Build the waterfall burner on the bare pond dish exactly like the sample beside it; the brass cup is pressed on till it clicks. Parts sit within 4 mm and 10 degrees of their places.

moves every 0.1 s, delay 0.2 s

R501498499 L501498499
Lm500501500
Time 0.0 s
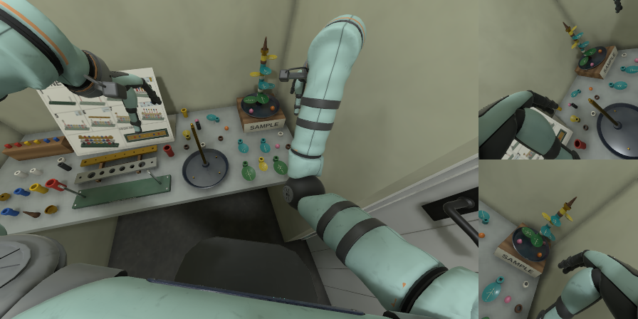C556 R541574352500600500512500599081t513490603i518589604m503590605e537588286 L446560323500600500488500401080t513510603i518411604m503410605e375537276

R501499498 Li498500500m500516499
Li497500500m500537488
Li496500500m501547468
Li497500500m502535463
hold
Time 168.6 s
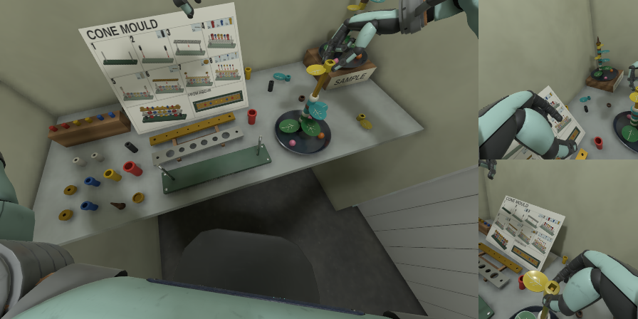C563 R550556340453585477456499590010t512524604i513554605m506538553e616548270 L481525332542591495488500401021t512484605i513438605m506464562e398525296

hold
R499509499
R499521499
R500530499
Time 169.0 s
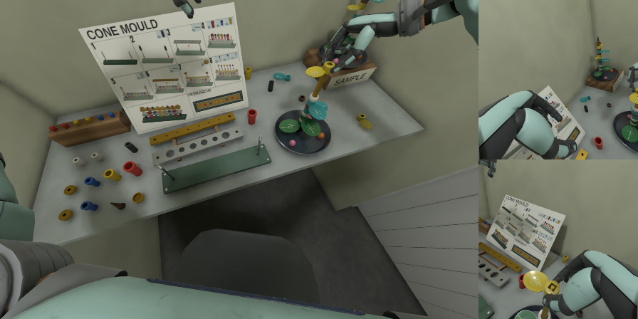C563 R550556340453585477456499590010t512524604i513554605m506538553e616549270 L481525332542591495488500401021t512484605i513438605m506464562e398525296

R500534499
R500528498
R499518498
R499508499
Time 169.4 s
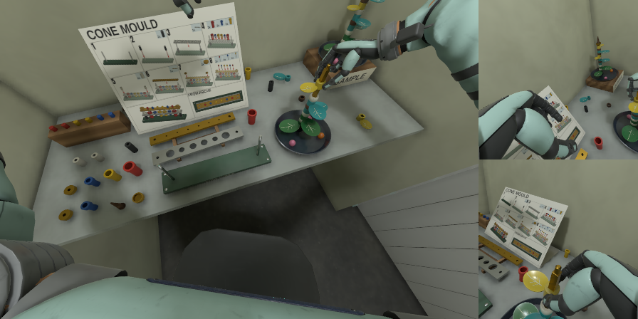C563 R550569340453585477456499590010t512523604i513554605m506538553e616556268 L481525332542591495488500401021t512484605i513438605m506464562e398525296

hold
hold
hold
Rt502506498i501493498
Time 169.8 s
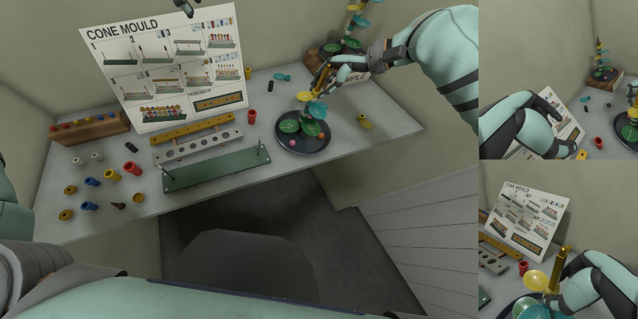C563 R550574340453585477456499590010t512524604i513554605m506538553e616559267 L481525332542591495488500401021t512484605i513438605m506464562e398525296

Rt500502500i500498500
Rt500499500i500501500
Ri500502500
Rt500498500i500502500
Rt500498500i500502500
Rt500495500i500506500m500500501
Rm500499504
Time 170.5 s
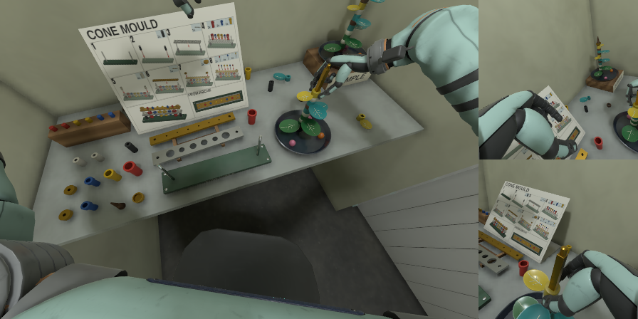C563 R550574340453585477456499590013t512522604i513556606m506538553e616559267 L481525332542591495488500401021t512484605i513438605m506464562e398525296

Rm500498506
Rm499499506
R501497499m499500505 L498497499
R505490500 L492490502500501500500
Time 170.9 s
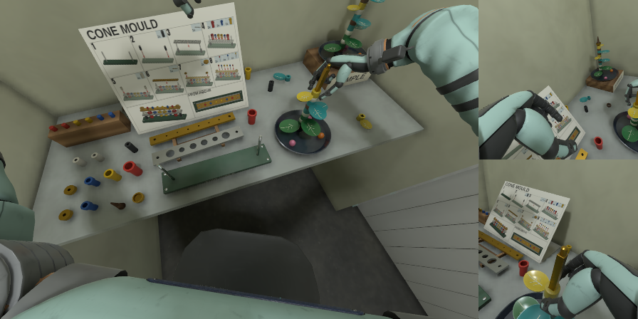C563 R550574340453585477456499590019t512517604i513562606m506536558e616559267 L481525332542591495488500401021t512484605i513438605m506464562e398525296

R511481501500501500500 L483483505
R519475500501502499500m500500501 L471477509501503501500
R527473496501502498500m500500501 L460474512501505502500
R534478488501502498500 L451477512500505502500
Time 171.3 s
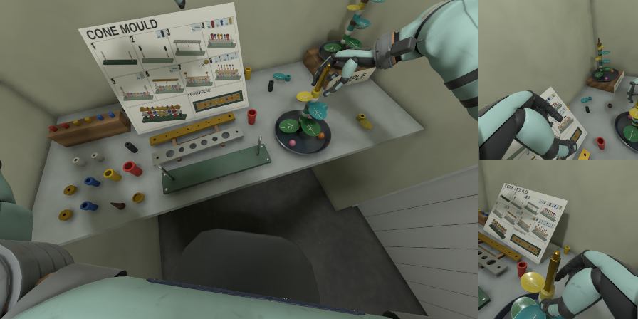C563 R554569340453585478456499590020t512517604i513562606m505537561e618554266 L476520334542591494487500401021t512484605i513438605m506464562e395523293

R539485480501503498500 L446482511500505502500e486502488
R542493473501504497500 L443489510500506503500e487505489
R544499469501505496500 L442496509500506503500e487506489
R541503468500505496500 L442504508501506503500
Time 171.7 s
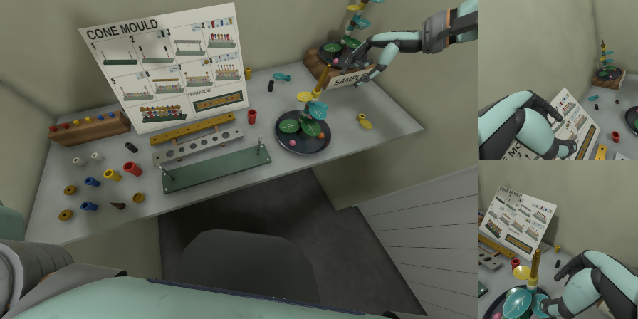C563 R570562335455587482461499592020t512517604i513562606m505536562e626549254 L454511340539592491478499402021t512484605i513438605m506464562e389524287

R536505470500504496500 L442511507501505503500
R527504476500503497500 L444518507500505503500
R519503483500502498500 L446523506500504504500
R510502491 L449529506500503503500
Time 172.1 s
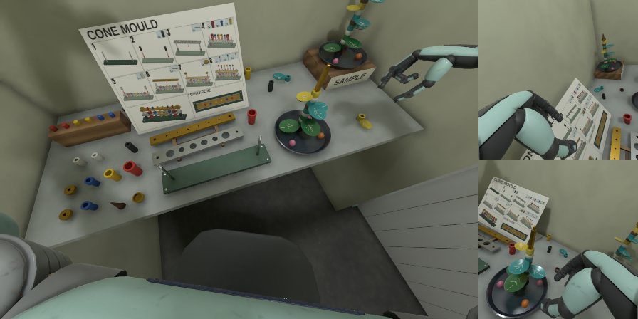C563 R585563323458590486467499594020t512517604i513562606m505536562e631544240 L431513343535593489471499404021t512484605i513438605m506464562e383526282

R503500496 L452534507500503503500
L455538507
L458541506501500502500e493523494
L463544506501500502500e495526497
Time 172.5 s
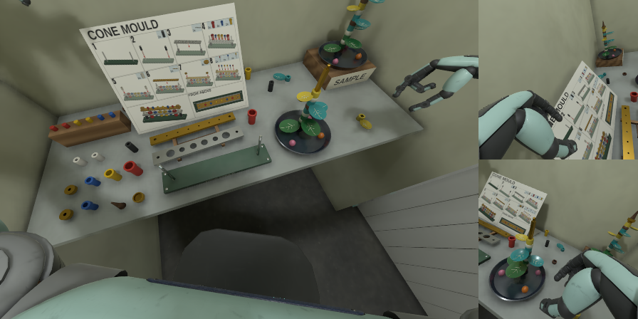C563 R591564319459590487469500595020t512517604i513562606m505536562e633541233 L406528347531594487465499407021t512484605i513438605m506464562e376534274

L466547507500499502500e497525498
L471550509500498502500e498524499
L475551511500497502500e501526500
L478553511500496501500e503528503
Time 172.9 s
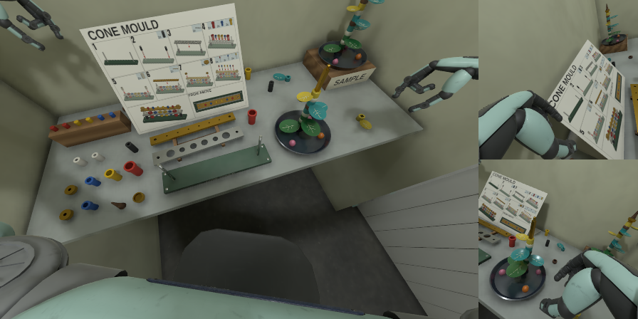C563 R591564319459590487468500595020t512517604i513562606m505536562e633541233 L391546350530595488465499406021t512484605i513438605m506464562e374542272

L483553512501495501500
L488554514501494501500
L492554515501493500500
L497552516501493500500
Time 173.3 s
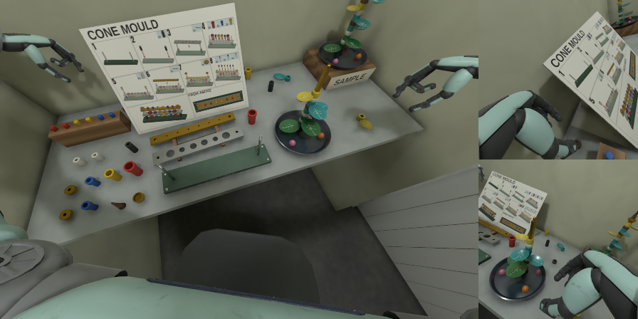C563 R591564319459590487468500595020t512517604i513562606m505536562e633541233 L381570356530595490470499405021t512484605i513438605m506464562e375554272

L501547516501493500500
L505535513501495500500
L506524508501497501500
L505511504
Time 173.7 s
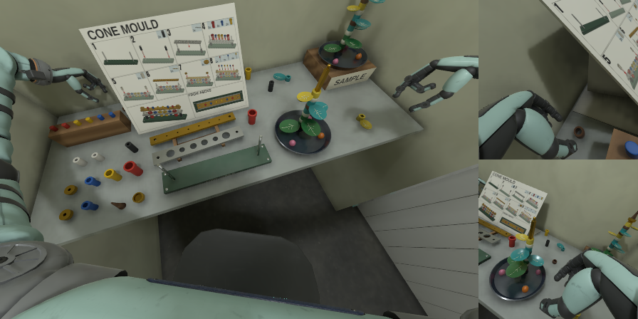C563 R591564319460590487468500595020t512517604i513562606m505536562e633541233 L379596364531595493481500402021t512484605i513438605m506464562e380567275

hold
hold
hold
L504506502
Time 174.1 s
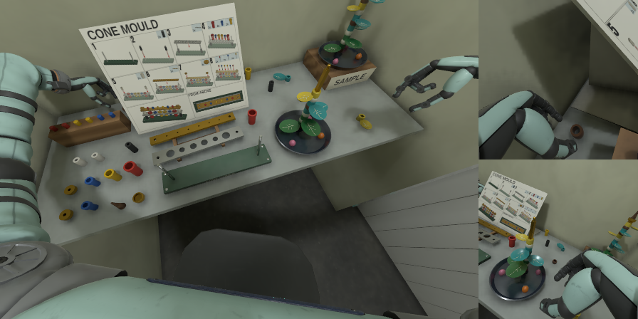C563 R591564319460590487468500595020t512517604i513562606m505536562e633540233 L380600366531595495482500402021t512484605i513438605m506464562e381569276

L507513505
L508517506500501500500
L508519505
L506517502
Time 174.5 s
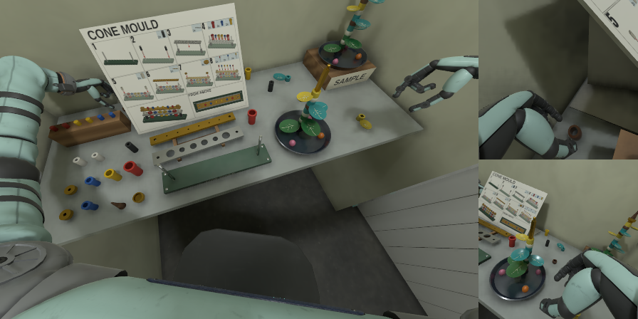C563 R591564319460590487468500595020t512517604i513562606m505536562e633541233 L382605367531595495482500402021t512484605i513438605m506464562e384571278

L503512500
L501506499
hold
hold
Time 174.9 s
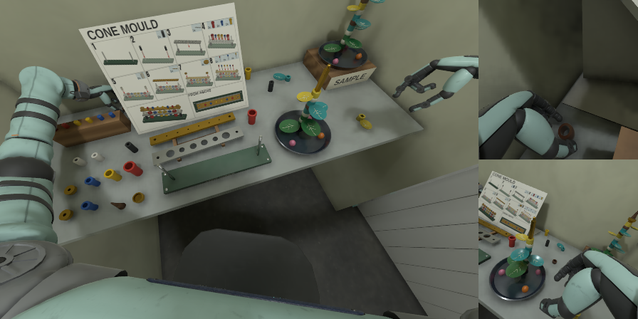C563 R591564319459590487468500595020t512517604i513562606m505536562e633540233 L384612368531595494481500402021t512484605i513438605m506464562e385573279

hold
Lt501494500i500505500
hold
Lt500495500i500505500
Lt500495500i500505500
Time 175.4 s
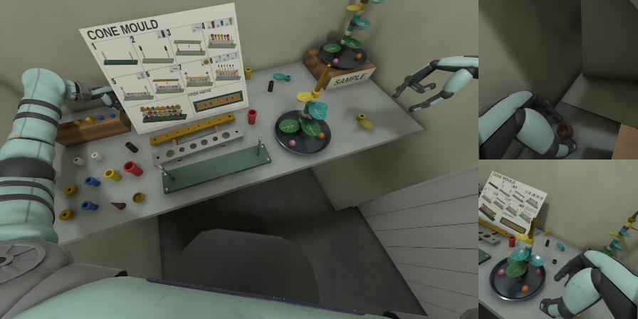C563 R591564319459590487468500595020t512517604i513562606m505536562e633541233 L384612369530595494481500402015t513480605i513441605m506464562e385574279

Lt500496500i500505500
Lt500500499i500501500
Lt500496499i500505499
Lt500492498i501508498m500500498
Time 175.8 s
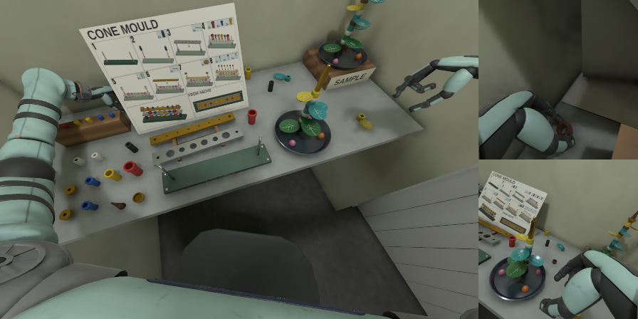C563 R591564319459590487468500595020t512517604i513562606m505536562e633541233 L384612369530595494481500402012t513478605i513444606m506464562e385574279

Lt500490498i501510497m500500497
Lt501490498i502510497
L500492497i501510497m500500497
L500481495500501500500t501489498
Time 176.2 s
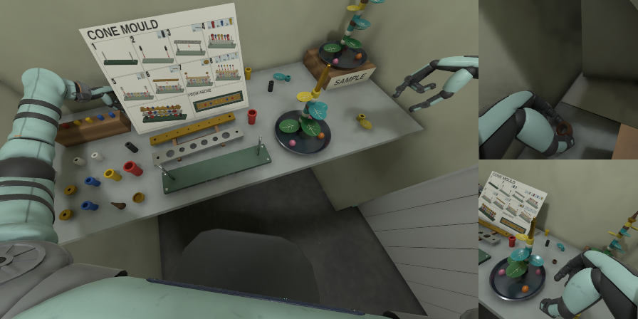C563 R591564319459590487468500595020t512517604i513562606m505536562e633541233 L384612369530595494481500402010t512477604i513445605m506463559e385574279

L499467491500502501500m500500497
L498454484499504501500
L498446479499505502500
L500441476499506502500t501490497m500500498
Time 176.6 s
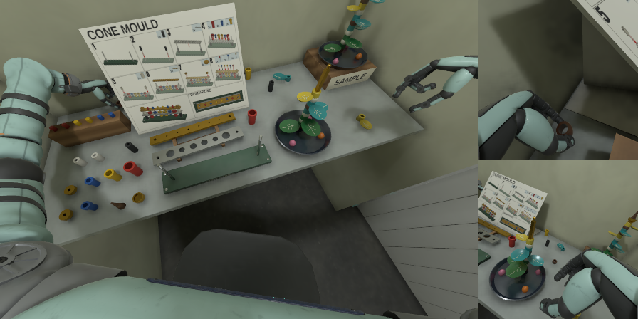C563 R591564319459590487468500595020t512517604i513562606m505536562e633540233 L384599365529596493478499402010t513477605i513445605m506463556e381569275

L503440474498506501500
L509440475498506501500
L517441477498506500500m500499498
L524444479497506499500
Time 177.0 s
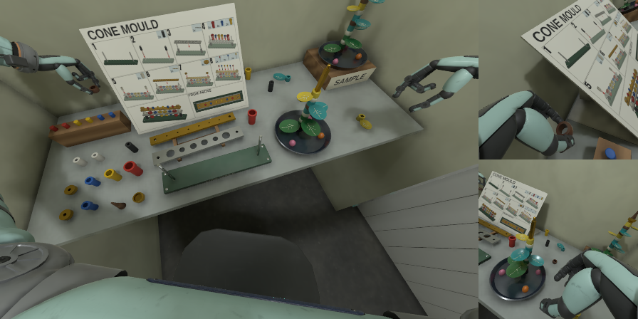C563 R591564319459590487468500595020t512517604i513562606m505536562e633541233 L385574355525596489470497405010t513477604i513445605m506463554e374556270

L533448482497505499500
L542453485497504499500
L550461489497502498500
L555468493498501497500
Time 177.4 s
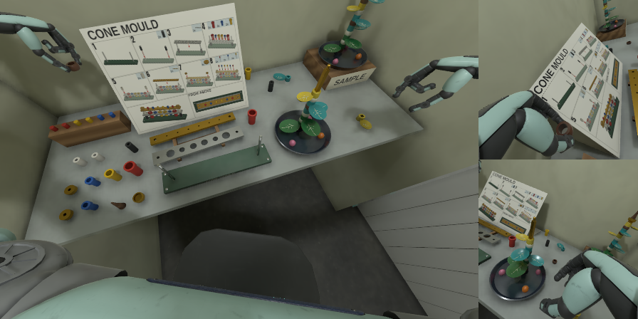C563 R591564319460590487468500595020t512517604i513562606m505536562e633541233 L399552347524596484463493407011t513477604i513445605m506462553e373543269

L558474496499500496500
L561480499499499496500e516498527
L563485501499499497500e520501531
L563489502499498497500e523501532
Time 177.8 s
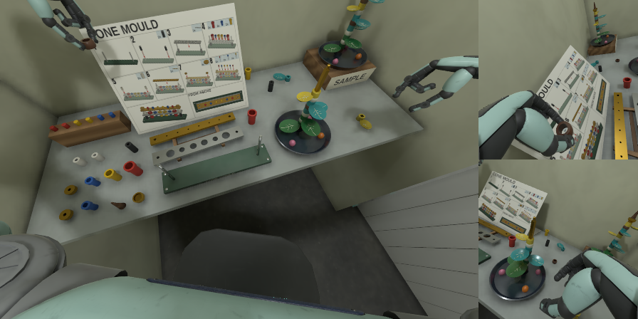C563 R591564319460590487468500595020t512517604i513562606m505536562e633541233 L424541345527594481463492407011t513477604i513445605m506462553e377538277

L564492502500498497500
L565494503501498497500
L564497503501497497500
L564499503501496497500
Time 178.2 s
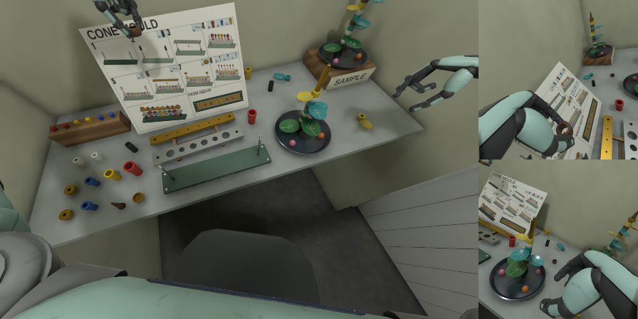C563 R590564319460590487468500595020t512517604i513562606m505536562e633540233 L452538347530594481466492406011t513477604i513445605m506462553e388538290

L565501502501496498500
L564503502502497498500e542502528
L564504501502497498500e546504526
L564505500502496499500
